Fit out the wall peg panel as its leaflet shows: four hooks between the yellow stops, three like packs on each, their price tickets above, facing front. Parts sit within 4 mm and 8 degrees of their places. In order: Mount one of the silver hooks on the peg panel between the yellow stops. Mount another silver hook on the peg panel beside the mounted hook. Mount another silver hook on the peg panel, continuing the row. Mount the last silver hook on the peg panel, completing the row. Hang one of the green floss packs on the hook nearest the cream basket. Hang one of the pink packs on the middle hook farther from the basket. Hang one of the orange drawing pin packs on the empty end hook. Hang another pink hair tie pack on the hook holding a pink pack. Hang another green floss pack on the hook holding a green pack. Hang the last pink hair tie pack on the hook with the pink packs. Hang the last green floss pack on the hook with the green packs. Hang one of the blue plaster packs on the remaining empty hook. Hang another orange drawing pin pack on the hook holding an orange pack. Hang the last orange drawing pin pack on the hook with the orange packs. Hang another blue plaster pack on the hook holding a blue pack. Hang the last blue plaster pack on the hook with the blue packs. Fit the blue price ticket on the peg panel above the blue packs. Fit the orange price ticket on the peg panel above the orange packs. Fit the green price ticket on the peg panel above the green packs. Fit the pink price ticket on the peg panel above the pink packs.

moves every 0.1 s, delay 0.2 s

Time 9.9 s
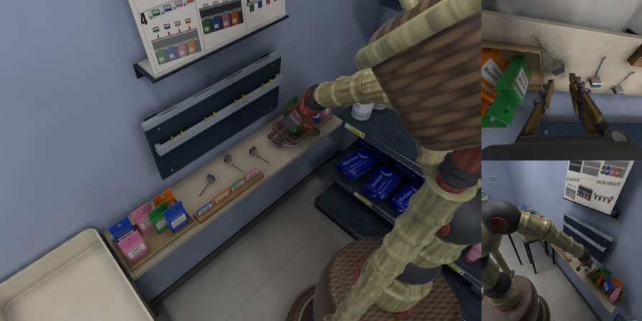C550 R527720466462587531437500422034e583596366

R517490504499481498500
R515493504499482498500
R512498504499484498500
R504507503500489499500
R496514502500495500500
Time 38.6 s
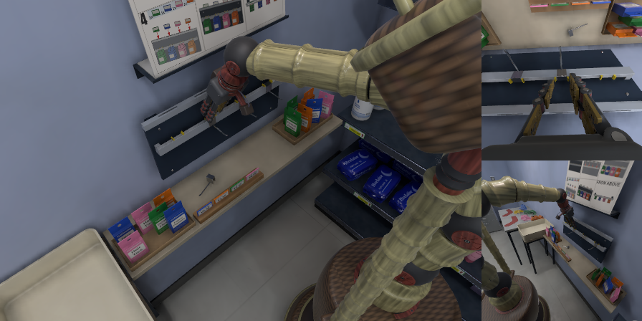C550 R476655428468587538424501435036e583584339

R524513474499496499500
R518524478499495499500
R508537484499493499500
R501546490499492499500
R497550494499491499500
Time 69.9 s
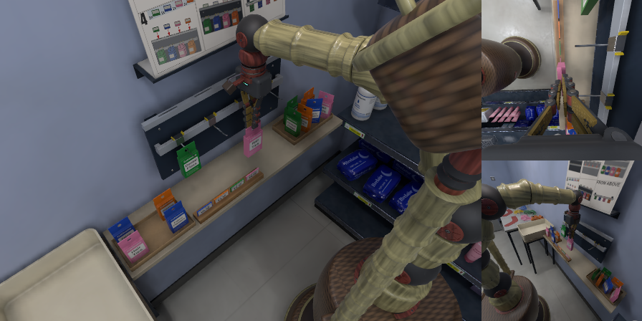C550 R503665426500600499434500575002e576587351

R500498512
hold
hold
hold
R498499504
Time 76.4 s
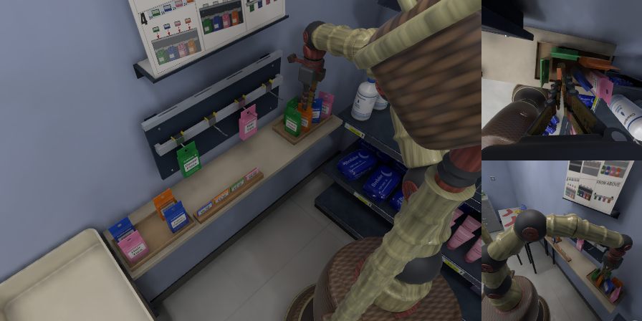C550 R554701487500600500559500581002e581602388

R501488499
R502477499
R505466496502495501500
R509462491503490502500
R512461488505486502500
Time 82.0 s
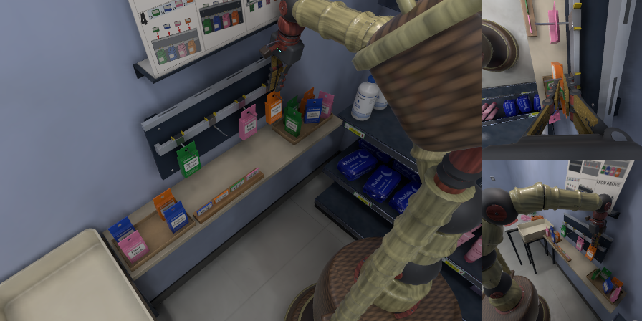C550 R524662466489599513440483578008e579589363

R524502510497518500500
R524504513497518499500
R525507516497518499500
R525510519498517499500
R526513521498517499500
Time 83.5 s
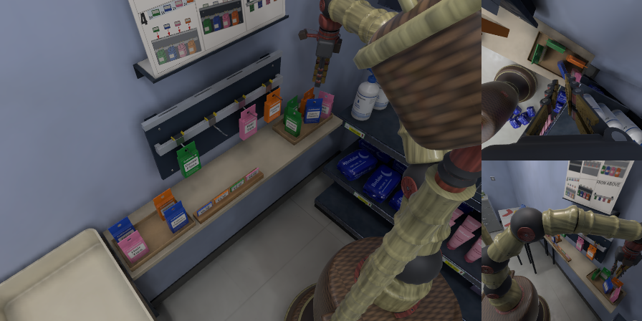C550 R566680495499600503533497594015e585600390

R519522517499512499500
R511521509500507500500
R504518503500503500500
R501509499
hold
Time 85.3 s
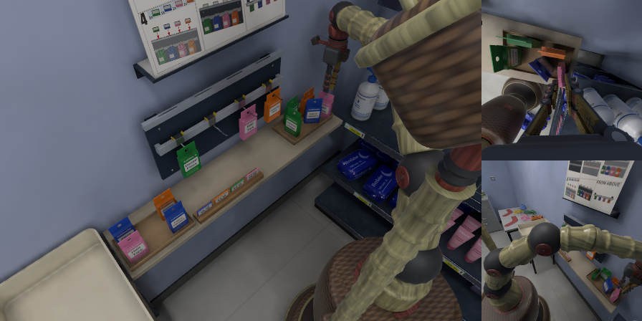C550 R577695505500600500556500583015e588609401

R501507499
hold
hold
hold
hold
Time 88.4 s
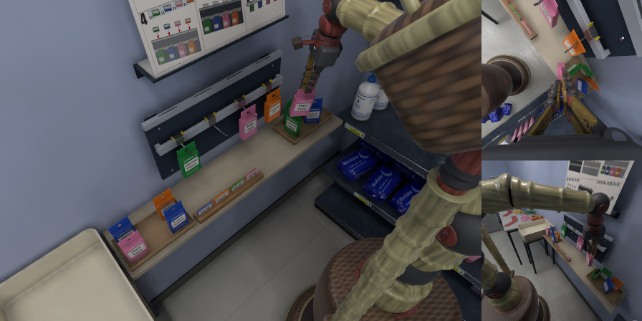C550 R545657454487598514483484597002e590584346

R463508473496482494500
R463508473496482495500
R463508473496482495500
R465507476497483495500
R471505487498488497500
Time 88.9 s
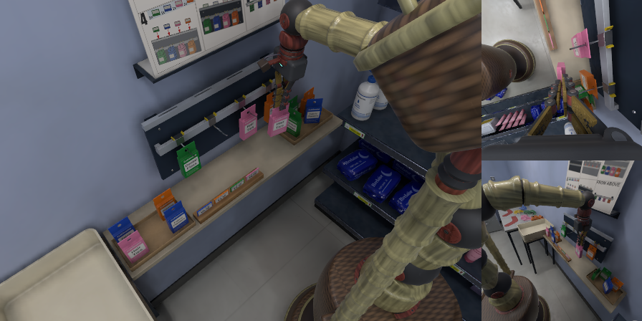C550 R523662441494600505450493586002e584585349

R479502497498493499500
R490499502
hold
R502498499
hold
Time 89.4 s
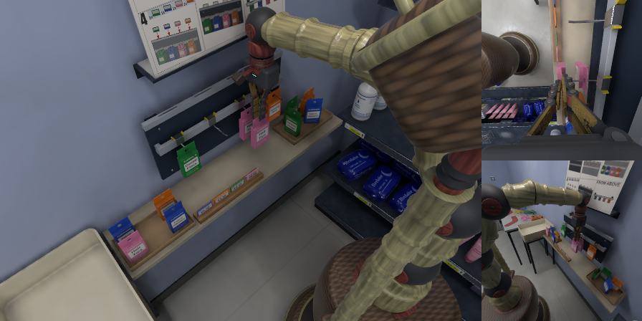C550 R508665436500600500434500575002e576587355

hold
hold
R501498500
R502498500
R502498500
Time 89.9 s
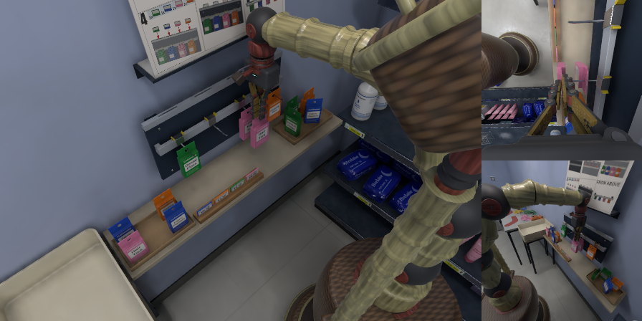C550 R509665436499600500434500575002e576587355

hold
hold
R497499505
R493500510501501500500
R490502512502501502500
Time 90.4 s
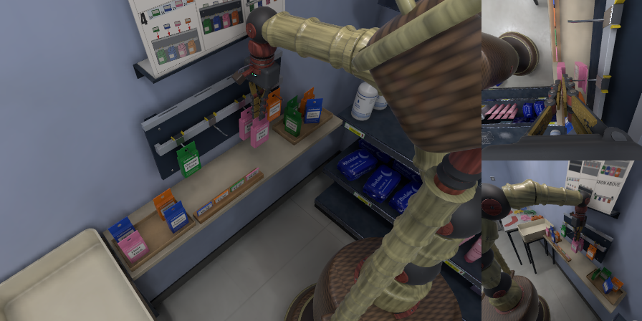C550 R509665437499600500434500575002e576587355

R489502511504500504500
R490500511506500506500
R490498512506500506500
R491499510505500505500
R493500507504500504500
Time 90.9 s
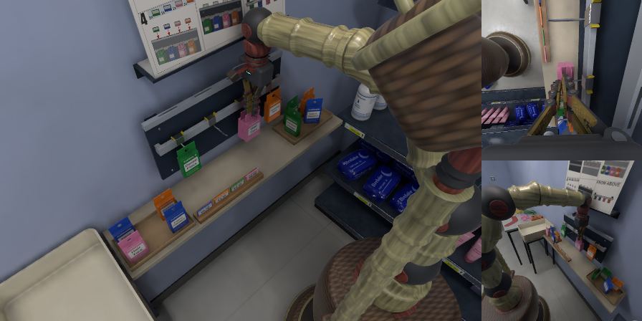C550 R503667444494600506435491575002e573588358

R497500503
hold
R501498499501500501500
hold
R502497499
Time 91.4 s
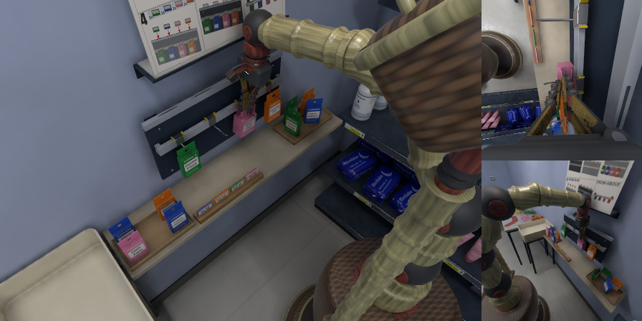C550 R500667447490599511435485575002e574588358

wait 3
R502498499
hold
R502498499
hold
hold
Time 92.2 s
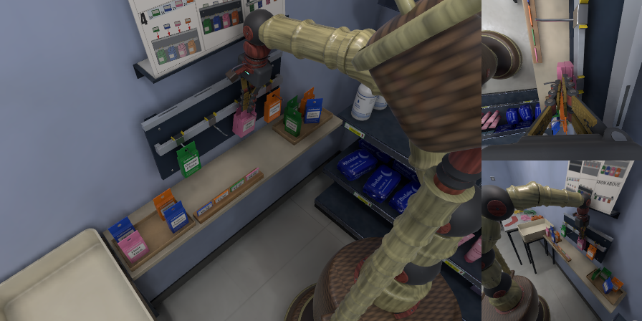C550 R500667447490599512435484575002e574588357

R502499499500500500510
R502500499500500500503
hold
hold
hold
hold
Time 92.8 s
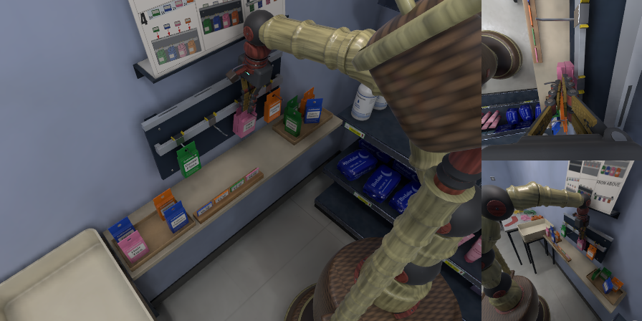C550 R500667447490599512435484575004e574588357

hold
hold
R503488499
R506480499500498500507
R514482502500491499500
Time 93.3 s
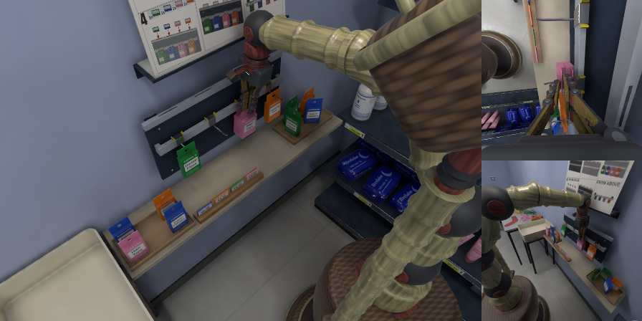C550 R501667446490599512435485575008e574588357

R521491506500485498500
R525496510500483498500
R526498510500482498500
R527499509500482498500
R527499509500482498500
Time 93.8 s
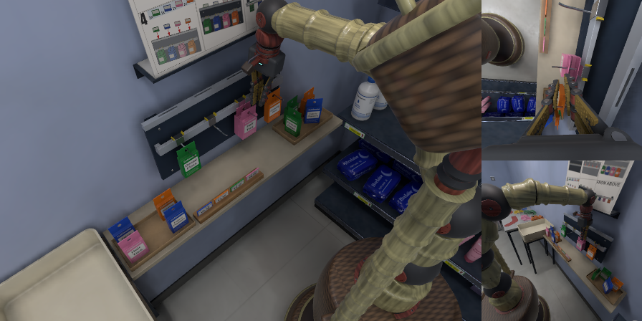C550 R510661449490599509420486559014e577587356

R526498509501481498500
R526498509501481498500
R526498509500482497500
R526499510500482497500
R526499510500482497500
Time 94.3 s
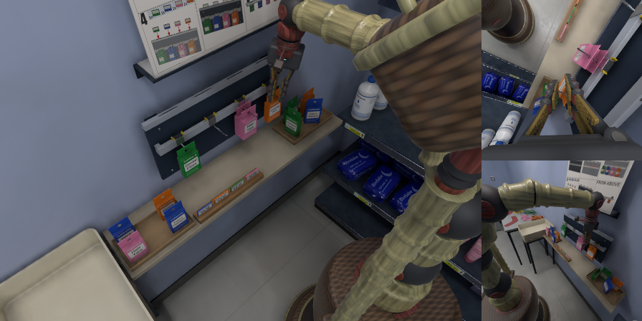C550 R524661453490599506404489527015e581586357

R527499509501482498500
R526499509501481498500
R525500510500481497500
R521503512500482497500
R517508514500482498500
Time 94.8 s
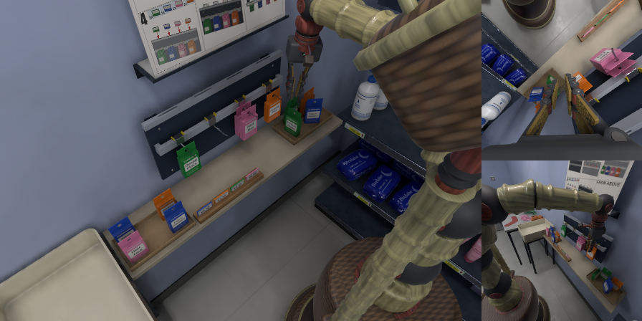C550 R538662458493600503401493492015e584586358

R513514516501482498500
R509518519501482497500
R504523522501481497500
R500527524500481498500
R497531525500482498500
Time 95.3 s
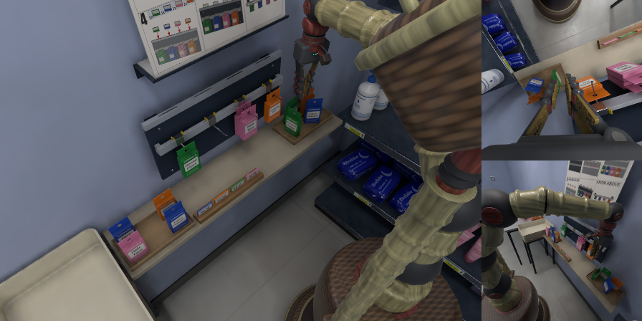C550 R545669467496600501409497459015e583589366

R496532525501483498500
R496532521501485499500
R498531516501488499500
R500527510502492500500
R500521503501497500500
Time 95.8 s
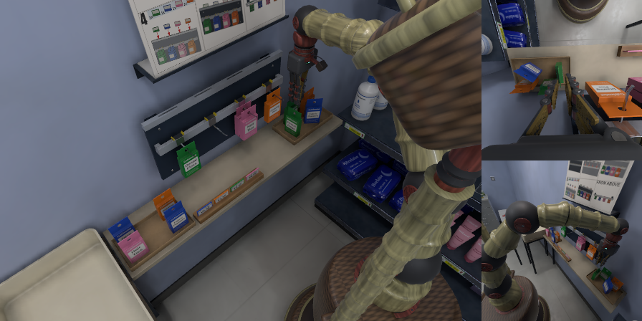C550 R544687480500600499426499432015e578597381

R501510499
hold
hold
R501503500
R501509500500500500485
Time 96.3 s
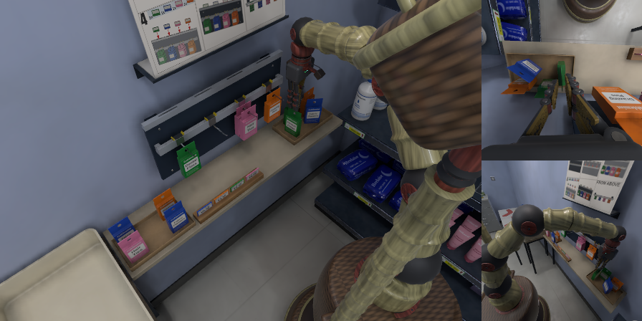C550 R544695481500600500430500429015e577600385

R501512499
R501510499
hold
R502500499
hold
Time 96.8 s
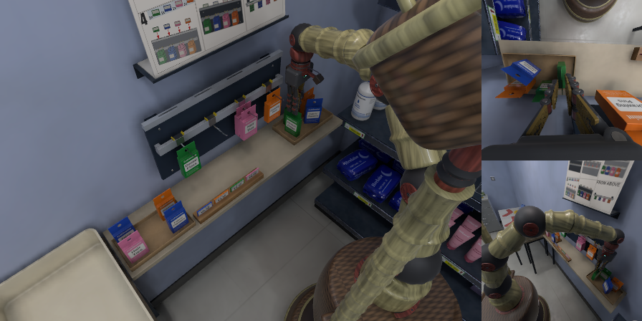C550 R544700482500600500430500429015e577601386

hold
hold
hold
R501488499
R501475499
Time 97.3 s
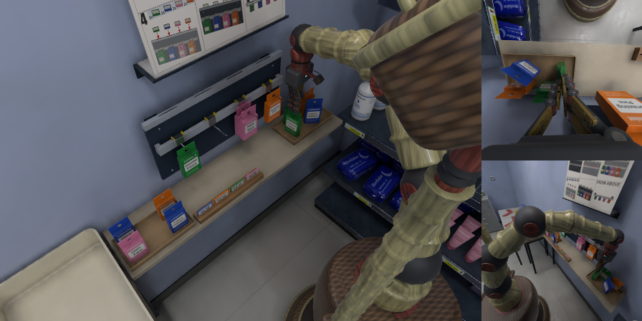C550 R544700482500600500430500429002e577601386

R501460500
R501451499
R502445499
R503447497500501501500
R508459493501504502500
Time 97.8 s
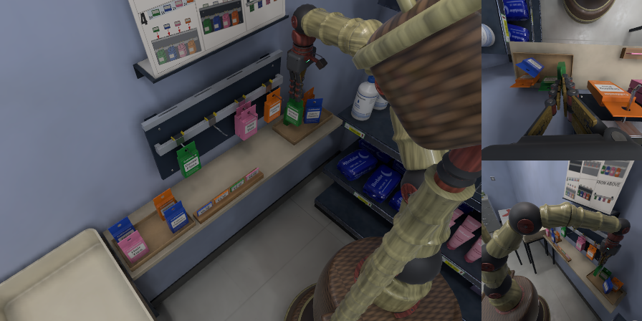C550 R544683481500600500430500429002e578598383

R514473487503506504500
R518487483504506505500
R519494482504507506500
R517499482504507505500
R516499482504508505500
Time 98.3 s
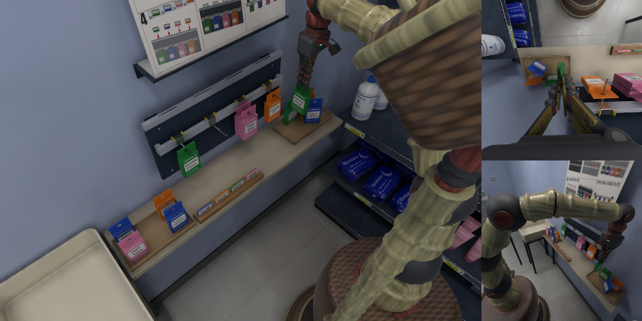C550 R549667475494600506424499435002e583591372

R512498479503509505500
R508497476503511505500
R497498471502514504500
R486497467501516503500
R475497466499517501500
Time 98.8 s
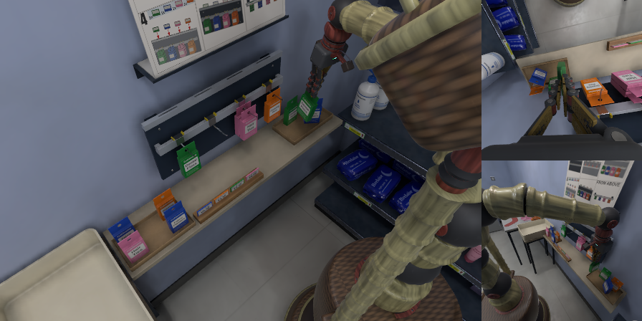C550 R554667464487598515413496450002e590586354

R468498467497517500500
R464498468496516500500e495503495
R464498469496516501500
R465497468496516501500
R464496468496517501500
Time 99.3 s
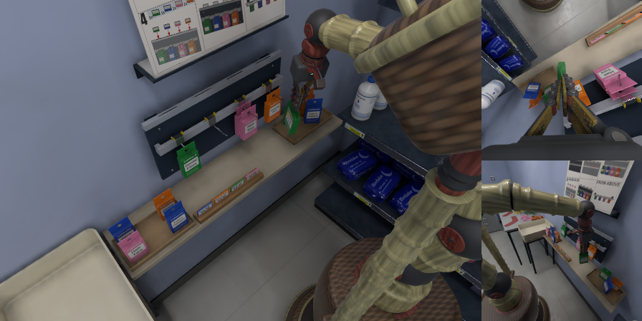C550 R536667447492598516402495480002e590584343

R463497468496517501500
R462498467496517501500
R462497466496518501500
R461497465496518500500
R460497465496518501500
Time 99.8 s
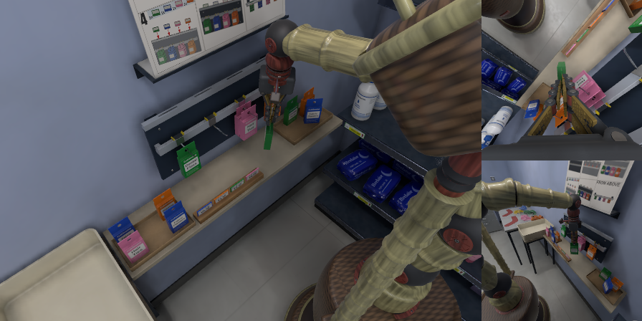C550 R515666431496599513401495512002e586585343

R459498465496519501500
R459497464495519501500
R459497464495518501500
R460497465496518500500
R460497465496519500500
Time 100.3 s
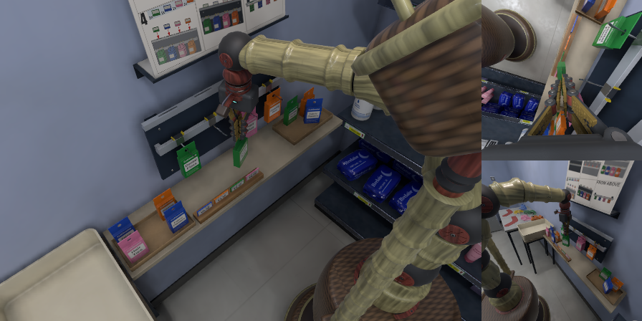C550 R491665414500600507411497546002e576586345

R460497465496519501500
R462497468496517501500
R469497481497512501500
R477498494498507501500
R489498501498503501500
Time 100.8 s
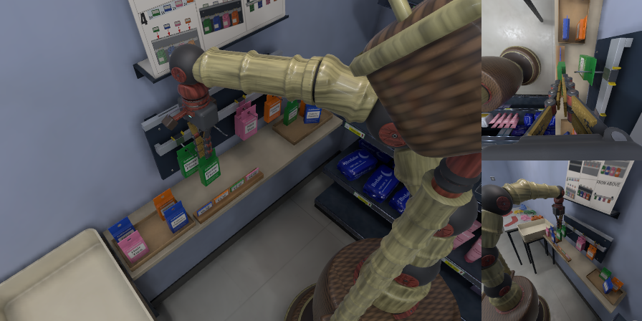C550 R470665399502600502430500571002e562589348

R498498501499501501500
hold
hold
hold
hold
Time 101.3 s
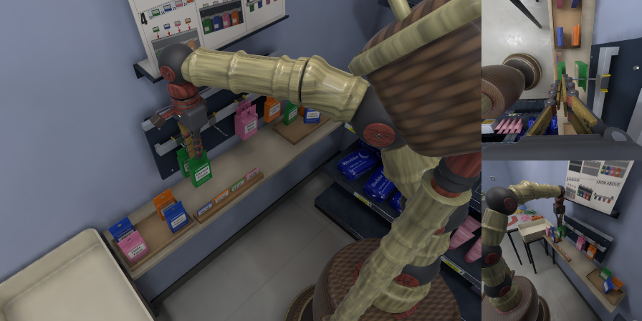C550 R463665398500600499435501576002e557591350

hold
R501498499
hold
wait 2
R497499505501500500500
R492500510502500501500
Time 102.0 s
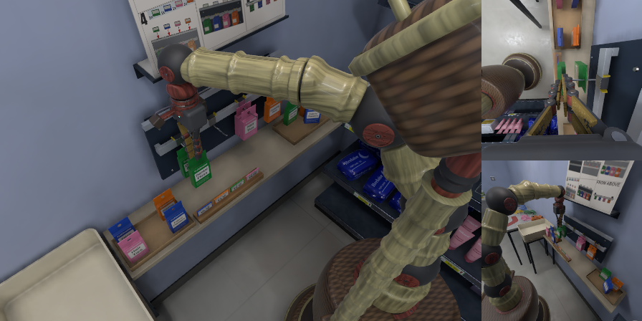C550 R463665398501600499434501575002e557591350

R489502512503500503500
R489502511504500504500
R490499510506500506500
R490498511507500507500
R492499509506500506500
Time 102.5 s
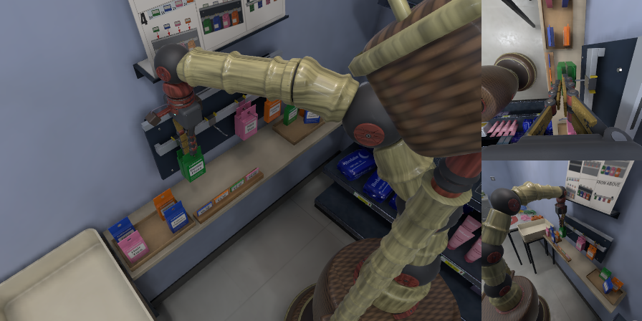C550 R458666403497600505435495575002e554593352

R495499506504500504500
R498499502502500502500
R501499500501500501500
hold
hold
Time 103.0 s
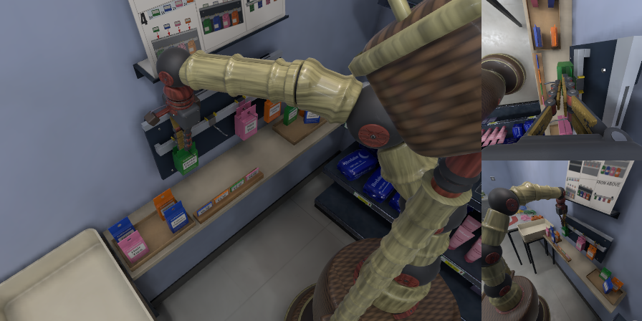C550 R454667407490599513435484575002e555592351

hold
R501498500
R501498500500500500510
R501499499500500500503
hold
hold
